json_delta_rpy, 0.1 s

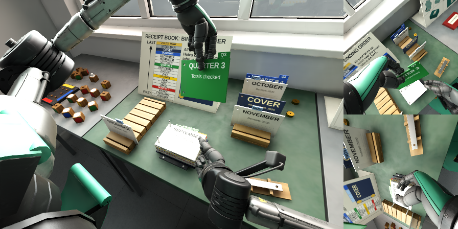R 390 178 850, 58 80 -14, 16 -28 -95, 14, tips 15 32 124, 24 61 125, 7 62 125, -10 40 65, -22 39 59. L 492 243 1036, -41 -19 -89, -91 11 39, 0, tips 15 -42 124, 24 -54 125, 7 -54 125, -10 -43 56, -22 -41 51. Base. Head 38 36. Camera 151 55 1241, 52 50 -69, 60 -79 -12

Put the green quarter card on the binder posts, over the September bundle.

{"right": {"position": {"x": 1.3, "y": -1.3, "z": 8.7}, "rotation": {"roll": 0.4, "pitch": -4.2, "yaw": 0.7}}}
